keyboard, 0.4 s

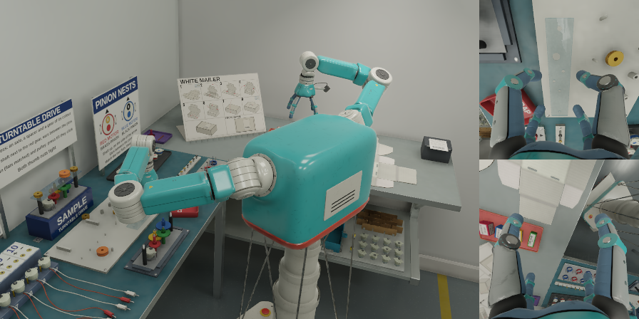R 292 681 1756, -2 100 0, -71 -1 -70, 126, tips 0 -73 123, 72 0 123, 0 72 123, -72 0 123. L -288 872 1333, 0 100 -1, -89 0 -45, 72, tips 0 42 123, 42 0 123, 0 -43 123, -43 0 123. Base. Camera 925, 2 46 89, 100 -5 0

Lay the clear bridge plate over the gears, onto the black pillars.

L> f10 w1
